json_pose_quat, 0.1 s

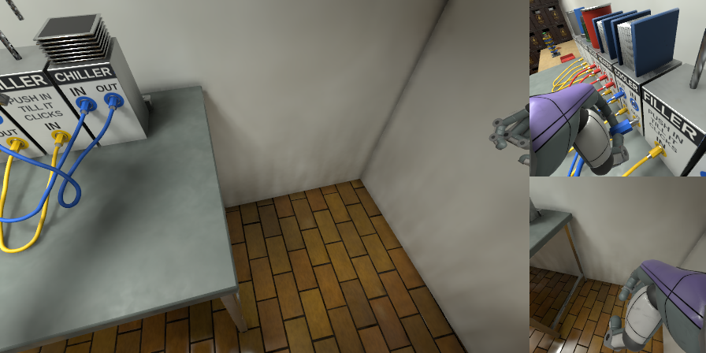R 425 -403 191, -26 42 -87, 96 17 -20, 16, tips 17 25 107, 17 68 108, 6 43 74, -10 40 66. L 536 508 211, 37 1 -93, 3 -100 1, 3, tips 18 -34 106, 18 -59 109, 6 -45 62, -10 -43 56. Base. Head 0 52. Camera 143 0 500, 62 0 -79, 0 -100 0
{"right": {"position": [0.425, -0.403, 0.191], "rotation": [0.242, -0.639, -0.727, -0.073], "gripper": 0.016, "thumb": [0.017, 0.025, 0.107], "index": [0.017, 0.068, 0.108], "middle": [0.006, 0.043, 0.074], "ring": [-0.010, 0.040, 0.066]}, "left": {"position": [0.536, 0.508, 0.211], "rotation": [0.000, 0.982, 0.016, 0.186], "gripper": 0.003, "thumb": [0.018, -0.034, 0.106], "index": [0.018, -0.059, 0.109], "middle": [0.006, -0.045, 0.062], "ring": [-0.010, -0.043, 0.056]}, "base": [0.000, 0.000, 0.000], "head": [0.000, 0.906]}

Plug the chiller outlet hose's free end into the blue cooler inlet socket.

{"right": {"gripper": 0.015, "thumb": [0.017, 0.026, 0.106], "index": [0.017, 0.069, 0.108], "middle": [0.006, 0.044, 0.074]}, "left": {"position": [0.535, 0.558, 0.189], "rotation": [-0.014, 0.982, 0.068, 0.173], "gripper": 0.000, "thumb": [0.019, -0.052, 0.097], "index": [0.023, -0.040, 0.096], "ring": [-0.010, -0.043, 0.055]}, "head": [0.002, 0.906]}
